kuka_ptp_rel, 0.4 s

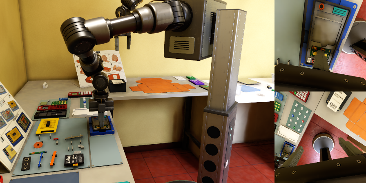R joints 128 -3 -133 95 -42 35 -173, 523 -45 336, 0 0 -100, 0 -100 0, 110. L joints 71 61 -116 118 -54 -27 -84, 332 387 23, 1 0 -100, -69 -72 -1, 0. Torso joints 833. Base. Camera -372 1175 476, 52 -81 -27, -84 -54 2

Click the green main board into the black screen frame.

R: PTP_REL {A1 0.24, A2 0.29, A3 0.14, A4 0.56, A5 0.01, A6 -0.23, A7 0.17}
L: PTP_REL {A1 2.09, A2 1.01, A3 0.50, A4 2.64, A5 -2.91, A6 0.33, A7 2.67}
L: GRIP(0.3)
